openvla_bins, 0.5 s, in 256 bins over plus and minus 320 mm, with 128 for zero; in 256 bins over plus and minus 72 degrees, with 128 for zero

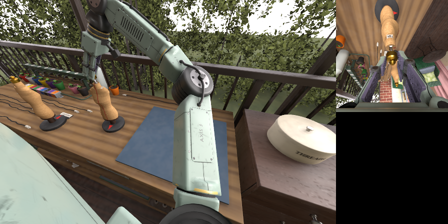R -314 -164 481, -51 66 56, -13 58 -80, 25. Base. Camera 506, 0 -76 -66

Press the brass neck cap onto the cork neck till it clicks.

127 135 134 128 128 128 31 128 128 128
